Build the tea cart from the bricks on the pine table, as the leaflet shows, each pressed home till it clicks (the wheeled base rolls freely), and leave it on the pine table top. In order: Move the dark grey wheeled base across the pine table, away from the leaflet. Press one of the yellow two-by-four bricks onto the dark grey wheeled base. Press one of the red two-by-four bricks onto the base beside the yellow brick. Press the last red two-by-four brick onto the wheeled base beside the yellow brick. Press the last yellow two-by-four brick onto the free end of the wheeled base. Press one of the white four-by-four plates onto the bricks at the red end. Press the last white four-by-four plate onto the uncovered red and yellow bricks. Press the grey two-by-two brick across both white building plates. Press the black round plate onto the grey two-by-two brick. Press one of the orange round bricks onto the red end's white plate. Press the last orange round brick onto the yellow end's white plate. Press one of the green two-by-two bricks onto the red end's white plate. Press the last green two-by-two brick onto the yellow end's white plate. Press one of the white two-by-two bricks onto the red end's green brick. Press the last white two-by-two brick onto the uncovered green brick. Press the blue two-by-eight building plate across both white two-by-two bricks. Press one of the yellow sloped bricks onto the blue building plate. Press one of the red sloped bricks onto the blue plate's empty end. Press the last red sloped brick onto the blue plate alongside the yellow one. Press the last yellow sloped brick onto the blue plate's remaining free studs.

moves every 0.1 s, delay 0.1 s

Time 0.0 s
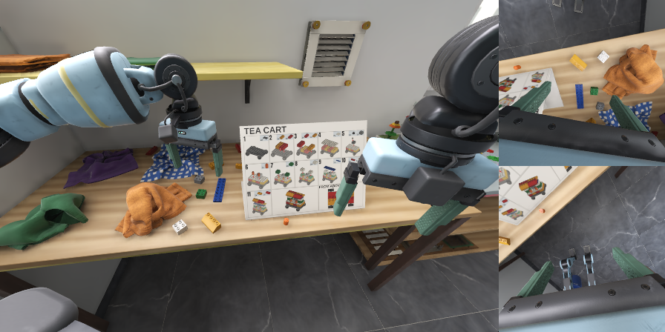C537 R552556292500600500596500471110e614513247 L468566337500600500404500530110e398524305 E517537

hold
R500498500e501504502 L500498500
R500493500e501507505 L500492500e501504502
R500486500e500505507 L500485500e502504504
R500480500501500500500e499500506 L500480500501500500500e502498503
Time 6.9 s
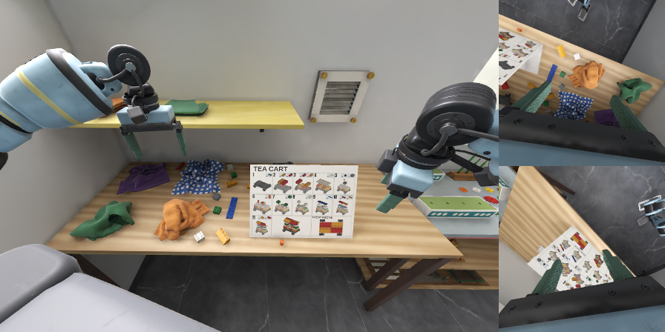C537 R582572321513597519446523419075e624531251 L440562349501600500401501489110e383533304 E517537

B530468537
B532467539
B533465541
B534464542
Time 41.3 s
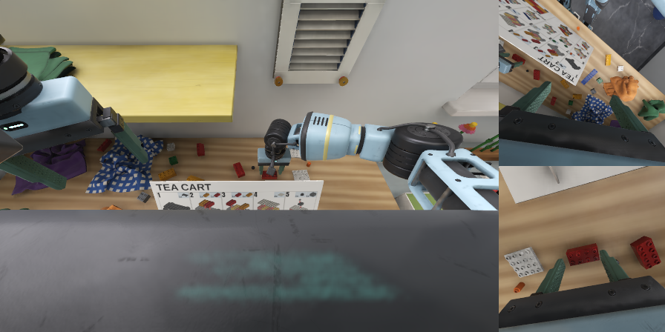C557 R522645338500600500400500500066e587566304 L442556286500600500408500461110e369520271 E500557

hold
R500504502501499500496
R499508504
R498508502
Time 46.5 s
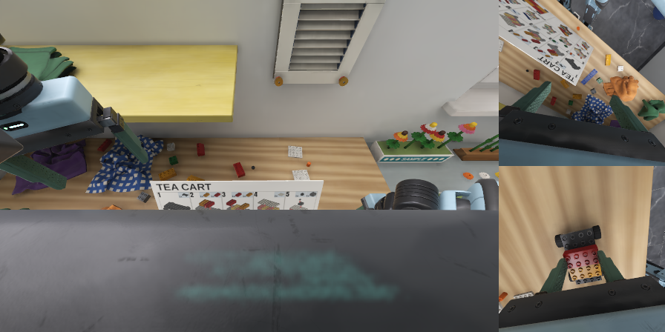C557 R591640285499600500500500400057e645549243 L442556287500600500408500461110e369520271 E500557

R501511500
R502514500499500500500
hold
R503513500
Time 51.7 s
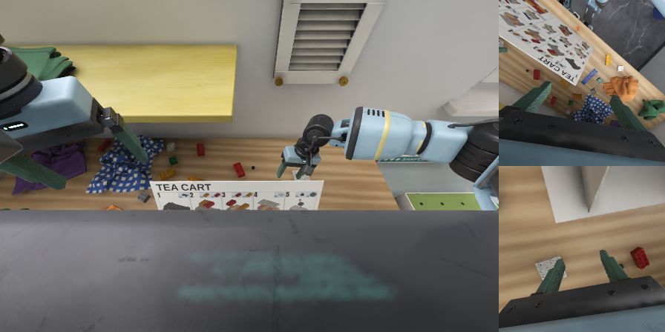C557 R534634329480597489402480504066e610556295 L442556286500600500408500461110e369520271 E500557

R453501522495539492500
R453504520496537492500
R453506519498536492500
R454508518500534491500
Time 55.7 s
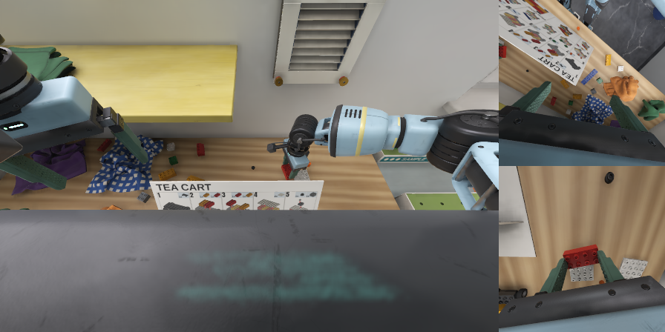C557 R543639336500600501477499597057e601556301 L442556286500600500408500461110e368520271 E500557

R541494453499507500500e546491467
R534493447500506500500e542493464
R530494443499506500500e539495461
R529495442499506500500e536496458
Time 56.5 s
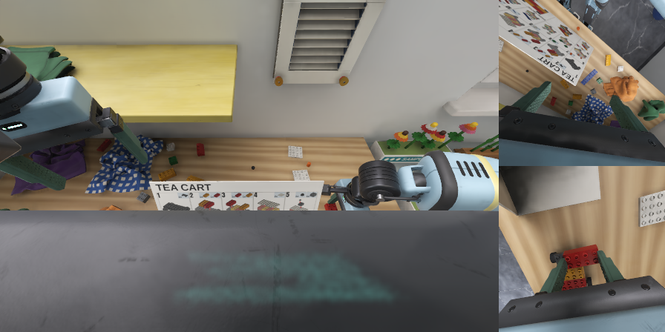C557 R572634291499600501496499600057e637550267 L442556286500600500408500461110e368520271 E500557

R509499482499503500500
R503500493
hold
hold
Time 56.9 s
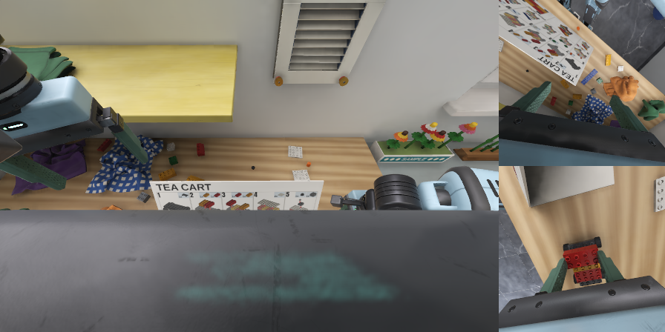C557 R575634285499600500500500600057e641549257 L442556286500600500408500461110e368520271 E500557

hold
hold
hold
hold
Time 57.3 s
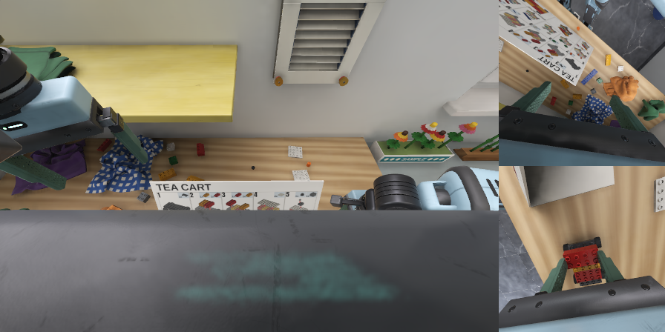C557 R575634285499600500500500600057e641549257 L442556286500600500408500461110e368520271 E500557

hold
hold
R499503500
R498506501
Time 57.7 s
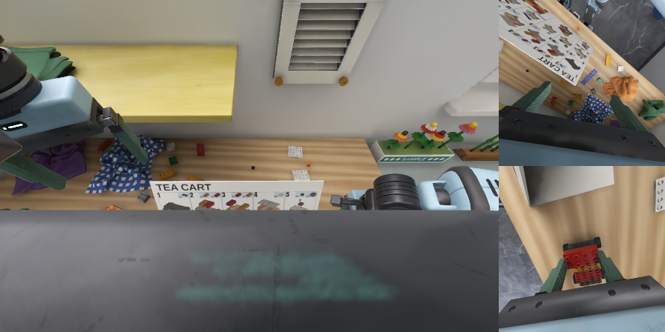C557 R575634285499600500500500600057e641549257 L442556286500600500408500461110e368520271 E500557

R498511501500500499500
R499514500
R501511500
R502507499
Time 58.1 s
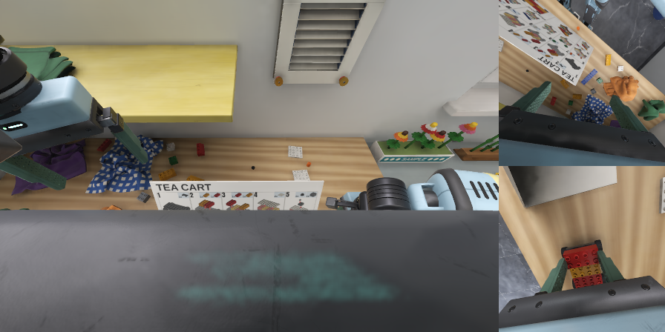C557 R574639285500600500500500600057e640551259 L442556286500600500408500461110e369520271 E500557

R501505500
R500505500
R500505500
R500507500
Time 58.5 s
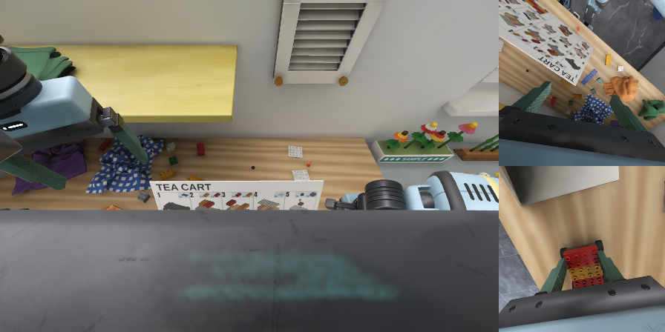C557 R575640285500600500500500600057e640552260 L442556286500600500408500461110e369520271 E500557

R501510500
R502512500
hold
hold
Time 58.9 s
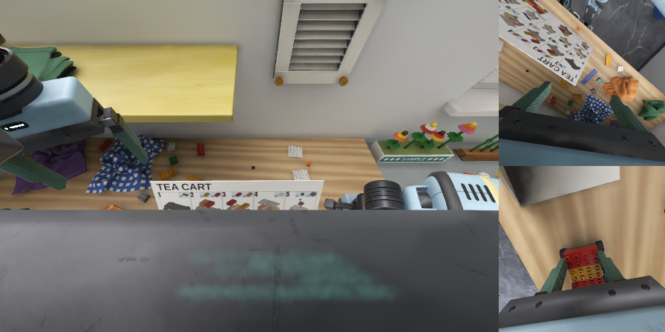C557 R575641286500600500500500600057e640553260 L442556287500600500408500461110e369520272 E500557

R502505500
R502502500
R501501500
hold
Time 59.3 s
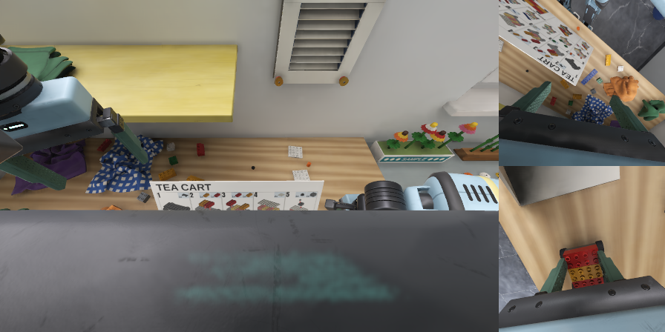C557 R575641285500600500500500600057e639553260 L442556286500600500408500461110e368520271 E500557

hold
hold
hold
hold
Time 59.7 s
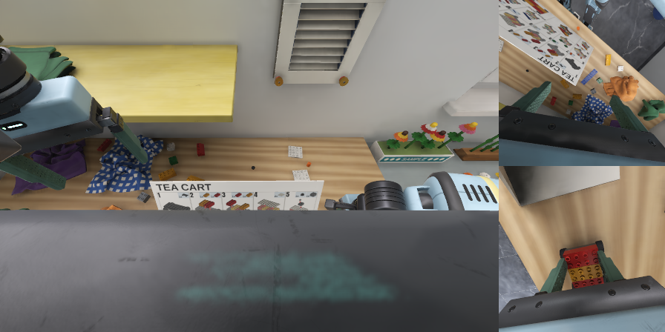C557 R575641285500600500500500600057e640553260 L442556286500600500408500461110e369520271 E500557

hold
R500501500500500500510 L500500500500500500460
L500500500500500500460
L500500500500500500460
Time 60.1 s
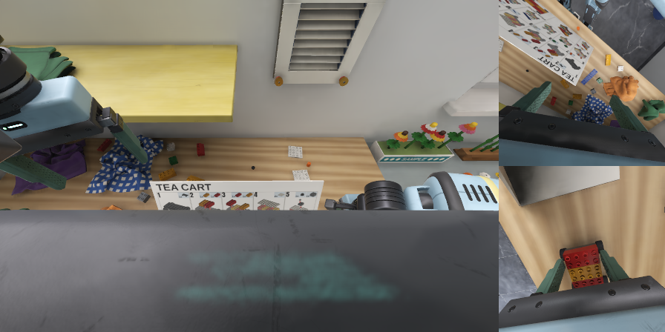C557 R575641285500600500500500600067e640553260 L442556286500600500408500461102e369520271 E500557

L500500500500500500467
hold
hold
R500498500
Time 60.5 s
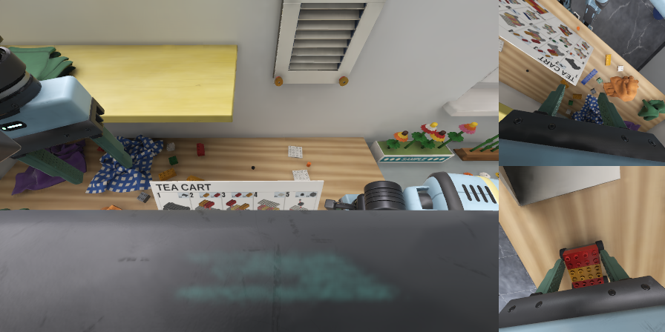C557 R575641285500600500500500600067e639553260 L442556286500600500408500461062e368520271 E500557

R501490502
R503482508
R511482527e502487500
R519487547e498487507
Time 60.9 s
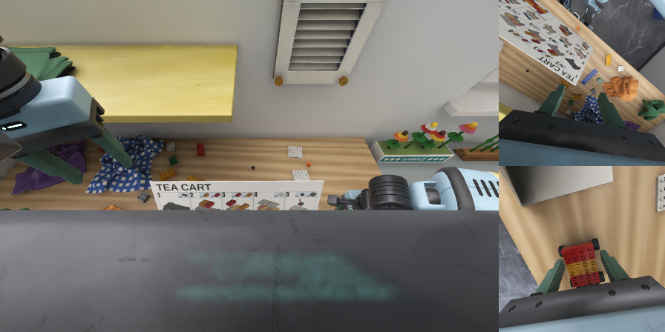C557 R576636288500600500500500600067e640551259 L442556286500600500408500461062e368520271 E500557

R524495560e494492515
R525501564
R525506563
R524504559
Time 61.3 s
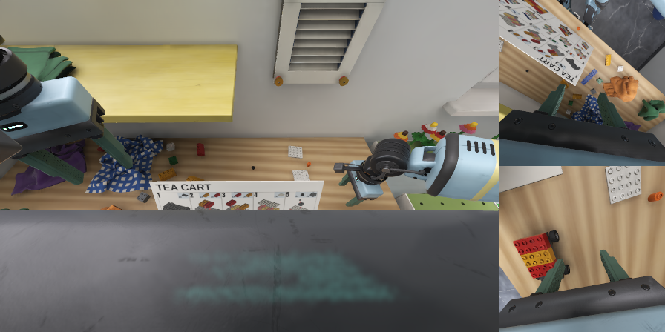C557 R586635313499600500500500600067e638547264 L442556286500600500408500461062e368520271 E500557

R518504545
R511503529
R506502514
hold
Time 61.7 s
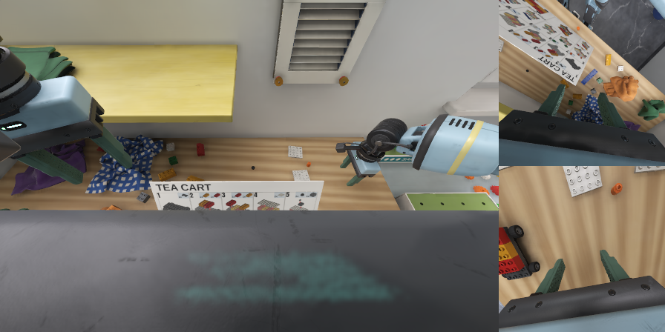C557 R593636330499600500500500600067e633549272 L442556286500600500408500461062e368520271 E500557

hold
hold
hold
B500495500
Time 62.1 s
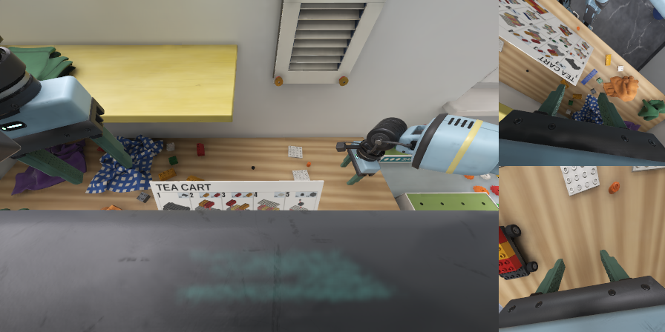C557 R593636331499600500500500600067e633549273 L442556286500600500408500461062e368520271 E500557

B500487500
B501479500
B501474500
B501473500
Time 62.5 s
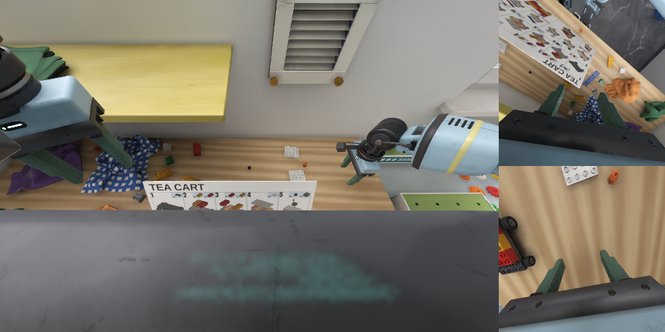C557 R593636331500600500500500600067e632549273 L442556286501600500408501461062e367520271 E500557

B500477500
B500484500
hold
hold
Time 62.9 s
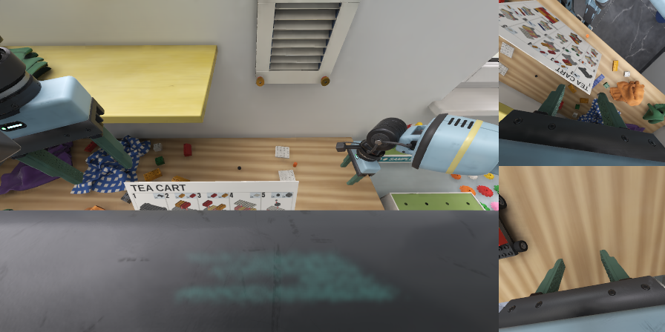C557 R593636331499600500500500600067e632549273 L442556286500600500408500461062e367520271 E500557

hold
hold
hold
hold
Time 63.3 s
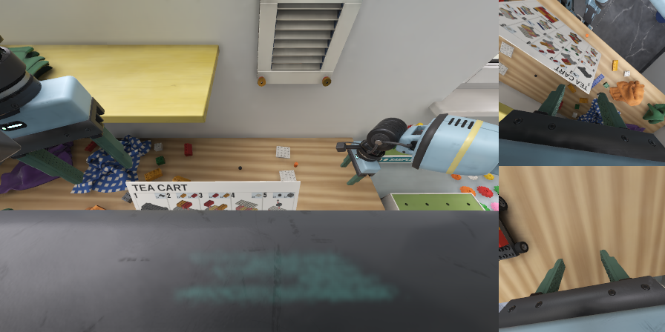C557 R593636330500600500500500600067e633549273 L442556286500600500408500461062e369520271 E500557

hold
hold
L500500499496498498500
L500502495491495496500
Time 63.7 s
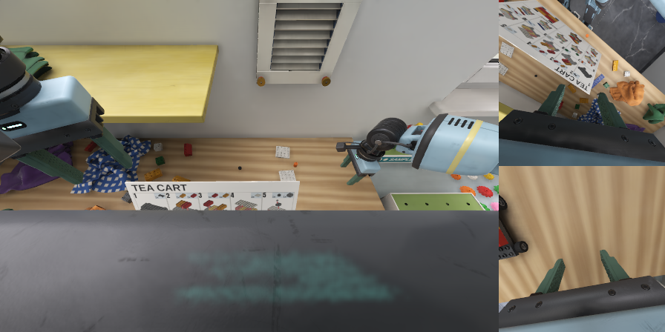C557 R593636331500600500500500600067e633549273 L442556286501600500408500461062e369520271 E500557

L493512483485492493500
L485523470479489490500
L477529464476488489500
L472530464475489491500
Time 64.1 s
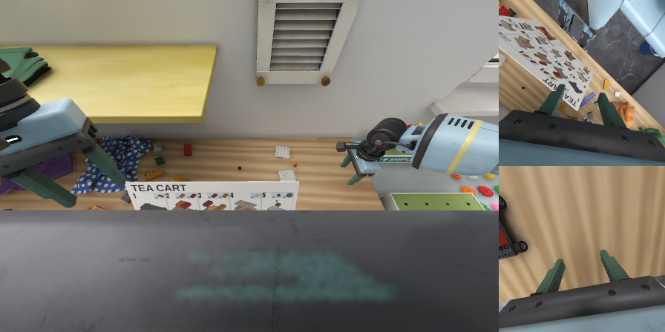C557 R593636330499600500500500600067e633549273 L438563277514596476414499449062e363527264 E500557

L470529466476491493500
L468527470477492494500
L465526473478493496500
L462526475479494497500
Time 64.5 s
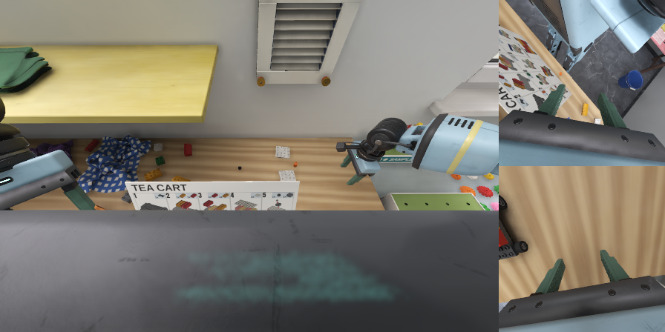C557 R593636331499600500500500600067e633549273 L425575264529580447421488440062e355539241 E500557

L460524477481496498500
L458523479482497499500
L457522480483499500500
L458521482484500501500
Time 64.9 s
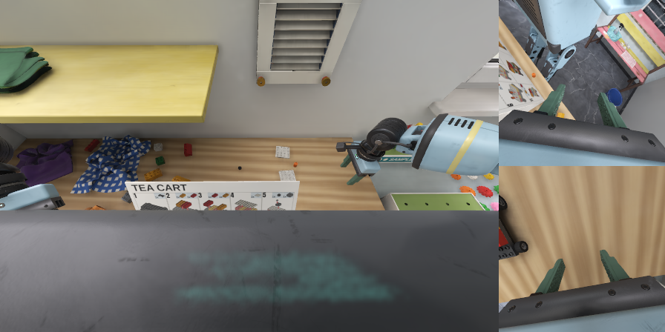C557 R593636331499600500500500600067e633549273 L407585254535560429424473440062e354541226 E500557

L466516487488501502500
L476511492492501502500e501495503
L481508495495502502500e500490505
L482508495495502502500e500490506
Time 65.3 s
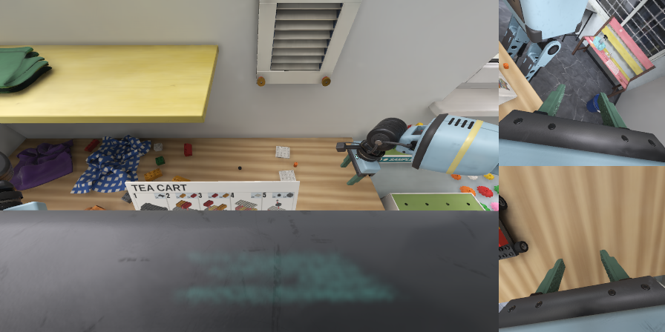C557 R593636330500600500500500600067e633549273 L394592249534548419425463446062e354540222 E500557

L480509494495502502500e500491506
L473517493495505505500e500493511
L467524495498508509500e500498512
L484531509507508510500e499506512
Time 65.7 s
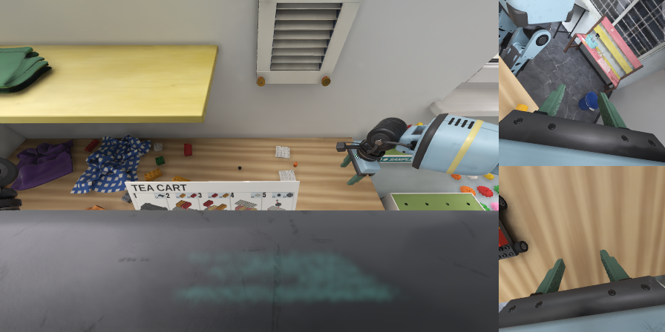C557 R593636331499600500500500600067e633549273 L384597246527544415424455452062e354536226 E500557

L507534527517506508500
L519532539521503507500
L520534543519501505500
L515530546519501503500
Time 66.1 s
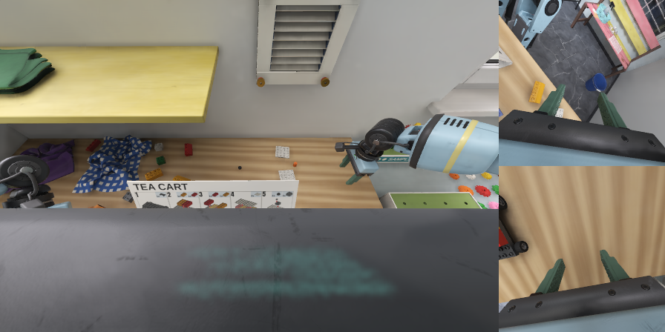C557 R593637331499600500500500600067e633549274 L386613259516565425426457448062e354542233 E500557

L511529546518501502500
L509528547516501502500
L508528549516501502500
L506527549515501502500
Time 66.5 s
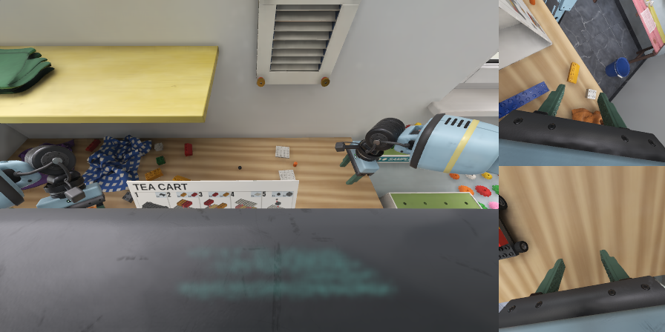C557 R593637331500600500500500600067e633549274 L391625279512582443426469440062e355550243 E500557

L504525550515502502500
L503523551515503502500
L503521551515504502500
L503519552515505502500
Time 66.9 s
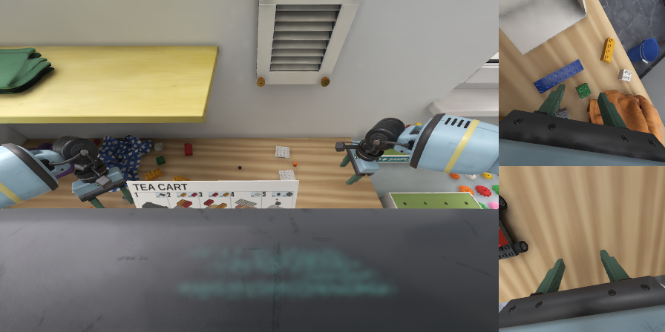C557 R593637331500600500500500600067e633549274 L393636301509592462425481437062e359559252 E500557

L504516552515505502500
L505513553515506502500
L507510554515508502500
L509506553516509503500
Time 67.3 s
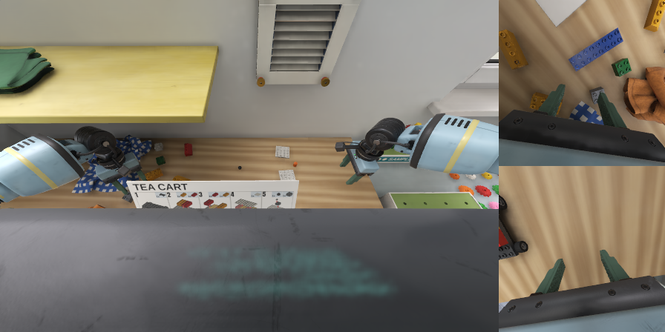C557 R593637331500600500500500600067e633549274 L395642323504598482420492440062e365566262 E500557

L511502548515509503500
L507504531510507502500
L503510514
L500509503501501500500
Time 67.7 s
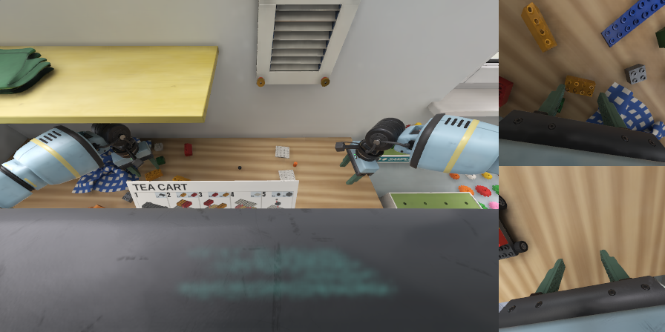C557 R593637331499600500500500600067e633549274 L399644340500600499414499449062e371570270 E500557

hold
L500500499501500500500
hold
hold
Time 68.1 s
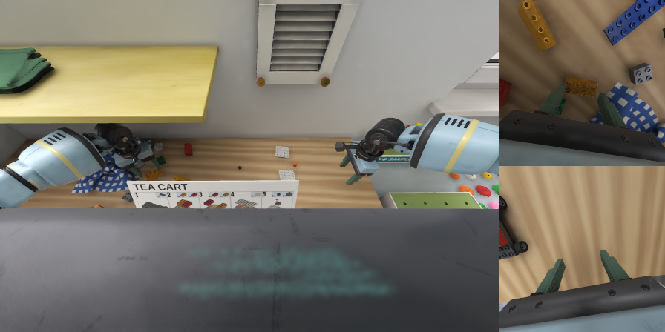C557 R593637331499600500500500600067e633549274 L399646340500600500414500449062e371571271 E500557

hold
hold
L500505501
L501511501
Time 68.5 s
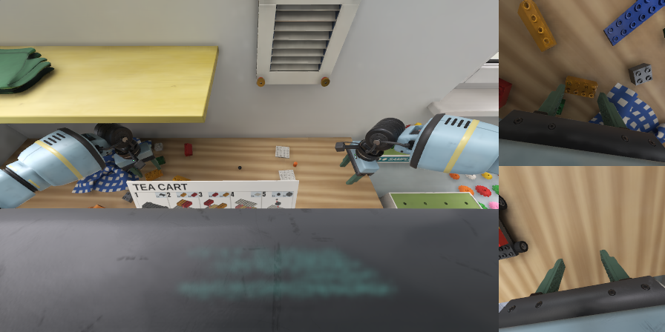C557 R593637331499600500500500600067e633549274 L399646340500600500414500449062e371571270 E500557

L502512501
L501508501
L500504500
hold
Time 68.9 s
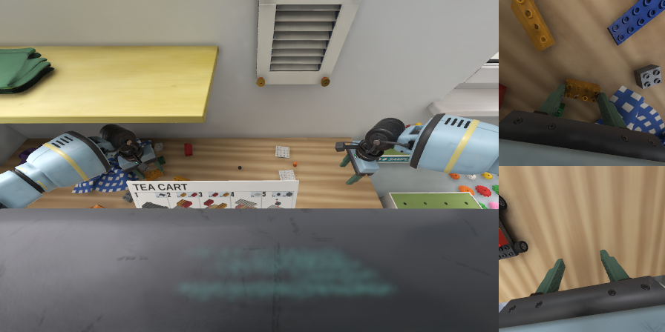C557 R593637331499600500500500600067e633549274 L400650341500600500414500449062e373573271 E500557

hold
hold
L500501500500500500480
hold
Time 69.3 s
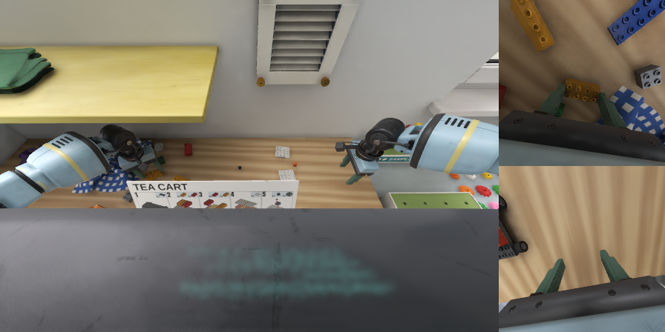C557 R593637331499600500500500600067e633549274 L400650341500600500414500449062e373573271 E500557

hold
hold
L500497500
L500490500
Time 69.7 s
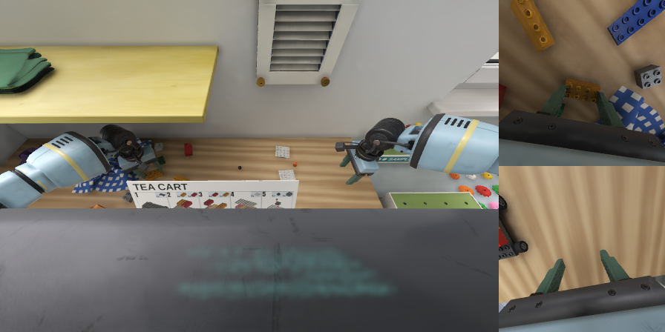C557 R593637331499600500500500600067e633549274 L400650341500600500414500449057e373573271 E500557

L501482492503500496500
L502478477508501490500
L498477463511503487500
L492479455510506489500
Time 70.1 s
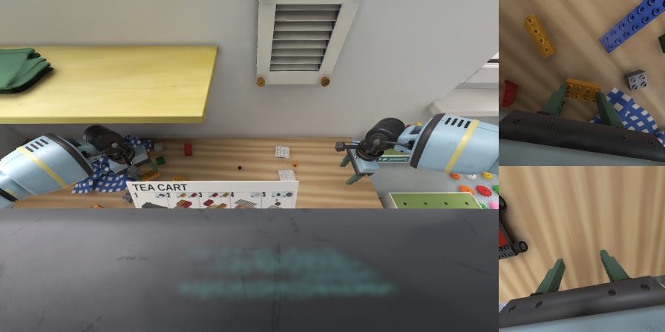C557 R593637331499600500500500600067e633549274 L400643334509599508414512451057e367569264 E500557

L486482452508508493500
L482484453506509497500
L479485453505510502500
L479486452503510506500
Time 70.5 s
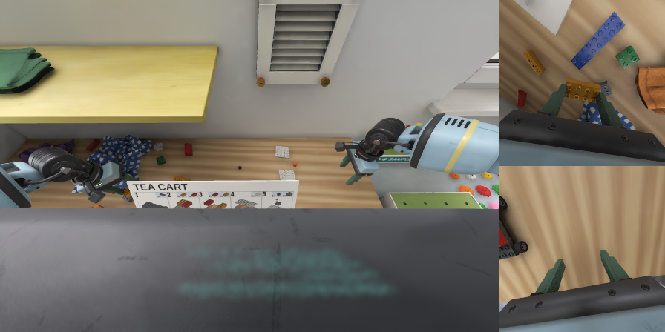C557 R593637331499600500500500600067e633549274 L395636317518597517411524461057e356552242 E500557

L479481454499504510500
L479473459492494513500
L476469468488488512500e502478481
L468469478487485506500
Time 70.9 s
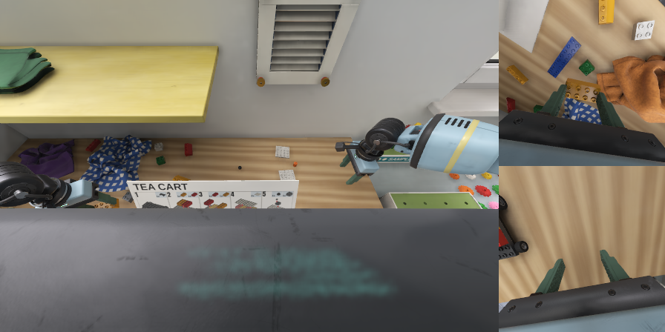C557 R593637331499600500500500600067e633549274 L384625296503599513408508463057e354534229 E500557

L470480486490487500500
L482495494495493499500
L494506498
L499505500499499500500
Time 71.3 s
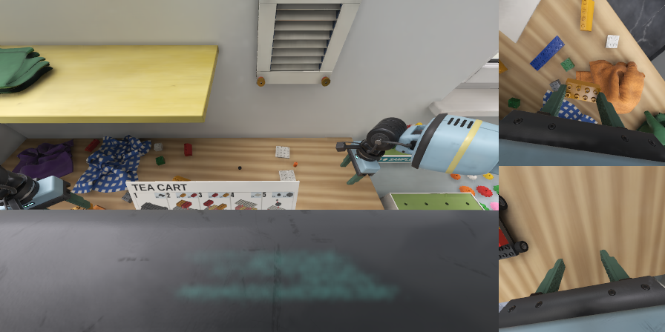C557 R593636331500600500500500600067e633549273 L374619290500600501414501449057e355528223 E500557

hold
hold
hold
B499499500
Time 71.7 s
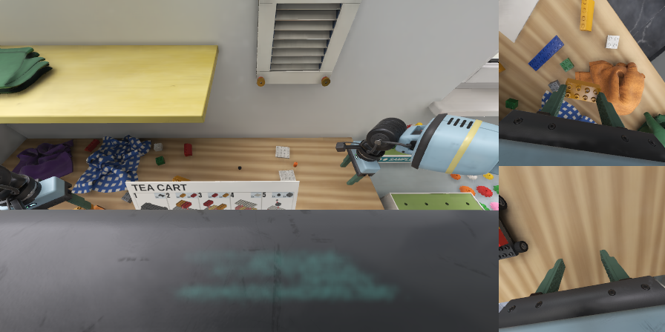C557 R593636331499600500500500600067e633549273 L374620290500600501414500449057e355529224 E500557

B497495500
B494490500
B490484500
B486479500
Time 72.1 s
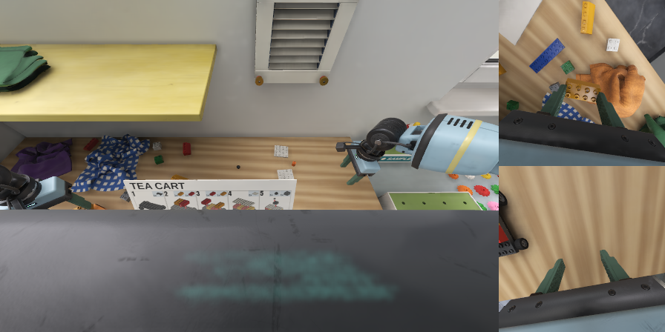C557 R593636331500600500500500600067e633549273 L374620290500600501414501449057e354529224 E500557

B483474500
B482471500
B480468500
B478465500
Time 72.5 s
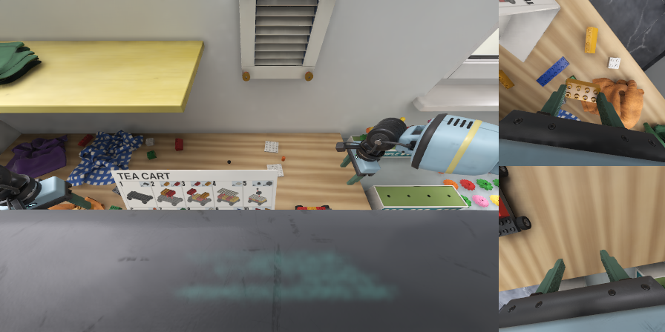C557 R593636331500600500500500600067e633549273 L374620290500600501414501449057e355529224 E500557

B477463500
B477463501
B477464501
B477464500
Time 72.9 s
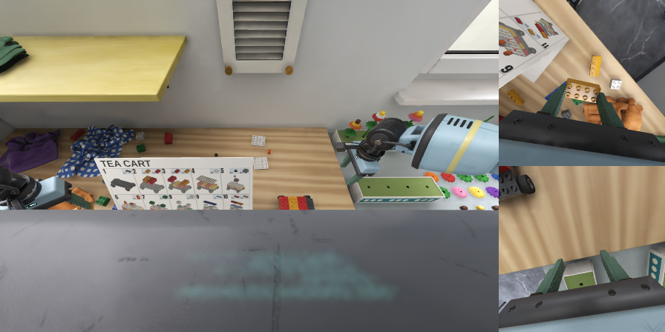C557 R593636331499600500500500600067e631549274 L374619290500600501414500449057e352529225 E500557

B478466500
B480469500
B483473500
B485477500
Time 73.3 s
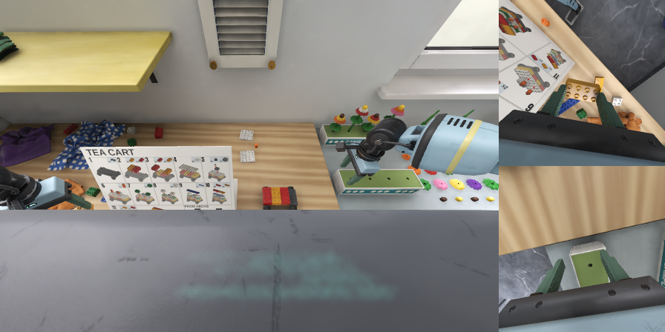C557 R593636331499600500500500600067e631549274 L374619290500600501414500449057e353529225 E500557

B488481500
B491486500
B495492500
hold
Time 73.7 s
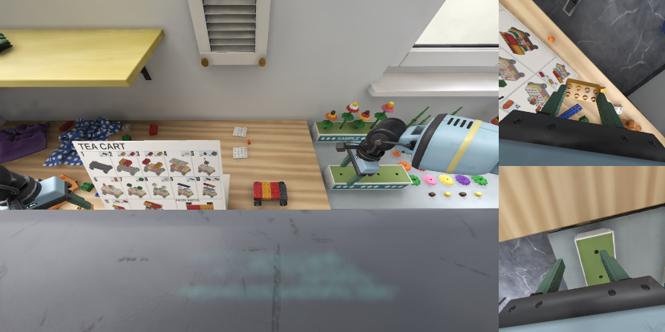C557 R593636331499600500500500600067e632549274 L374619290500600501414500449057e354529224 E500557

hold
hold
hold
hold
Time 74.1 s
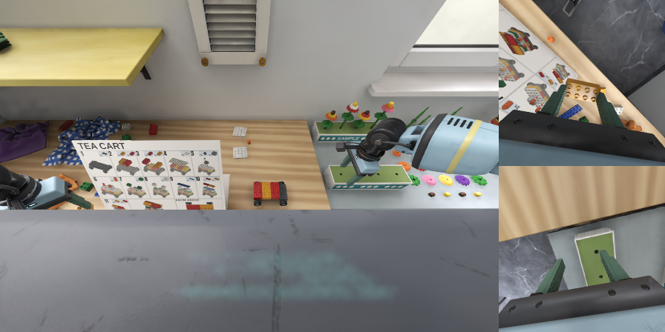C557 R593636331500600500500500600067e633549273 L374620290500600501414501449057e355529223 E500557

L504491500500497500500
L510483502500495500500
L528479506500493500500
L548479509500491500500
